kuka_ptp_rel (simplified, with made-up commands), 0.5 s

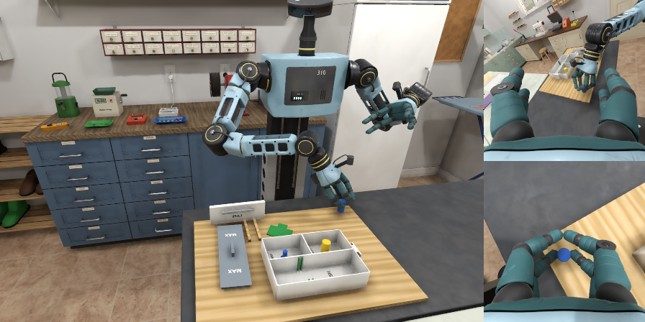R joints 39 33 -59 110 -131 61 -88, 476 7 69, 34 54 -77, 86 -52 1, 0, tips 19 -10 128, 19 6 127, -19 16 130, -19 -17 131. L joints -15 39 21 144 -88 59 -144, 398 147 284, 51 -82 -25, -83 -40 -39, 112, tips 19 66 131, 19 -66 131, -19 -66 131, -19 66 131. Torso joints 792. Base. Camera 1139 -446 571, -88 16 -45, 18 98 0

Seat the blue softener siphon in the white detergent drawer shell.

R: PTP_REL {A1 2.58, A2 0.83, A3 3.71, A4 3.45, A5 1.98, A6 5.71, A7 3.26}
R: GRIP(0.2)
L: PTP_REL {A1 0.25, A2 0.16, A3 0.06, A4 0.07, A5 0.03, A6 0.05, A7 0.35}
SET_torso({t1 -1.4})
